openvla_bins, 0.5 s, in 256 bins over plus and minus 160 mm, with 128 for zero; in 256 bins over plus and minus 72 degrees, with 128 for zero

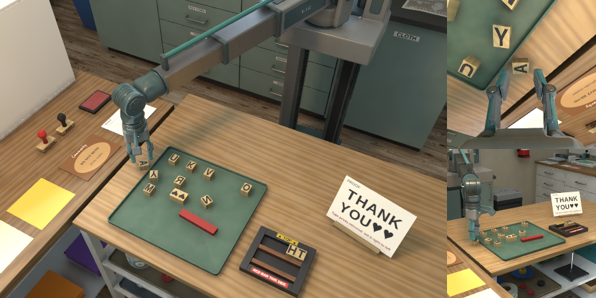R -254 21 1267, 0 68 74, -97 17 -16, 40. Camera 997, 0 -68 -73

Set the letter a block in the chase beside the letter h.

129 137 139 128 129 129 59
